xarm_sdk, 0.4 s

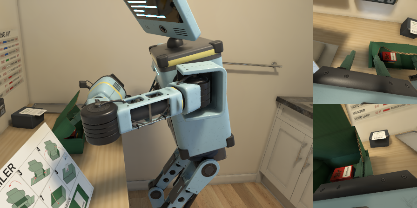R 527 -150 103, 96 10 -26, 10 -100 -1, 2. L 472 99 193, 69 4 -72, -2 -100 -8, 56. Base. Camera 280 943 599, -15 -92 -36, -99 12 9
right.set_servo_cartesian([527.2, -149.8, 102.7, -178.8, -74.8, 4.5])
right.set_gripper_position(16)
left.set_servo_cartesian([472.2, 99.4, 193.2, -173.8, -43.6, -5.4])
left.set_gripper_position(429)
base.move(0.0, 0.0, 0.0)

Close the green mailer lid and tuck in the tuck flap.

right.set_servo_cartesian([527.3, -150.0, 102.8, -178.6, -75.0, 4.2])
right.set_gripper_position(3)
left.set_servo_cartesian([485.6, 99.7, 204.2, -164.2, -36.9, -25.3])
left.set_gripper_position(432)
base.move(-0.2, -0.1, 0.0)
